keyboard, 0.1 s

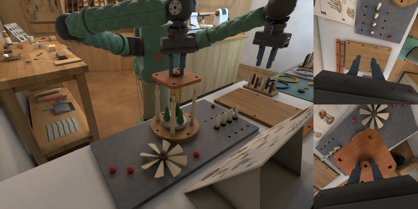R 68 216 608, 0 100 0, -98 0 -19, 29. L 432 217 690, 0 100 0, -55 0 83, 31. Camera 1287, -1 50 87, 100 2 0

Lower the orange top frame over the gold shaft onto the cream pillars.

R> f2 x29
